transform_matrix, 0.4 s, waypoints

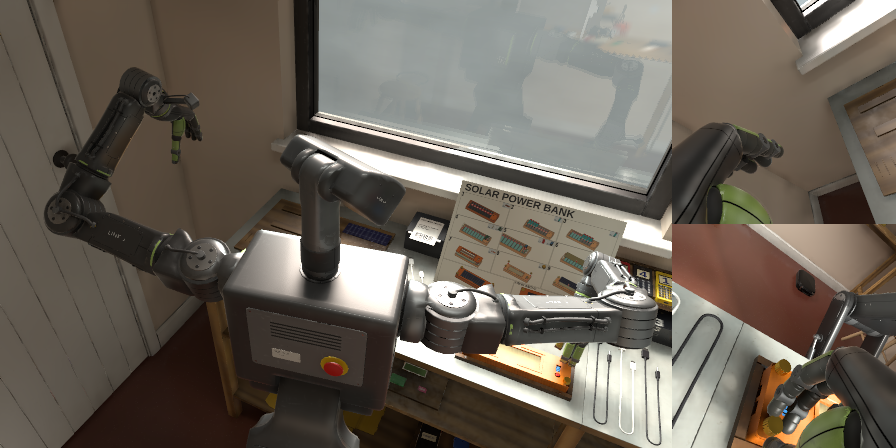R 289 -545 50, -2 1 -100, -93 36 2, 11, tips 15 35 124, 24 64 125, 6 58 126, -10 41 61, -21 40 55. L 401 445 395, 0 0 -100, -100 0 0, 96, tips 15 12 123, 21 -106 124, 4 -106 125, -13 -107 122, -28 -104 102. Base. Camera -556 -154 1006, 77 17 -62, 24 -97 3
right matrix: -0.363 -0.932 -0.023 0.289 -0.932 0.363 0.006 -0.545 0.003 0.023 -1.000 0.050; gripper: 0.011; thumb: 0.015 0.035 0.124; index: 0.024 0.064 0.125; middle: 0.006 0.058 0.126; ring: -0.010 0.041 0.061; little: -0.021 0.040 0.055
left matrix: 0.000 -1.000 -0.001 0.401 -1.000 0.000 0.000 0.445 0.000 0.001 -1.000 0.395; gripper: 0.096; thumb: 0.015 0.012 0.123; index: 0.021 -0.106 0.124; middle: 0.004 -0.106 0.125; ring: -0.013 -0.107 0.122; little: -0.028 -0.104 0.102
base: 0.000 0.000 0.000

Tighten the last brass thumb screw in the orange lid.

right matrix: -0.396 -0.918 -0.028 0.285 -0.918 0.396 0.002 -0.546 0.009 0.026 -1.000 0.049; gripper: 0.000; thumb: 0.015 0.039 0.124; middle: 0.007 0.052 0.125; ring: -0.010 0.040 0.066; little: -0.021 0.039 0.059
left matrix: 0.000 -1.000 -0.001 0.402 -1.000 0.000 0.000 0.446 0.000 0.001 -1.000 0.395
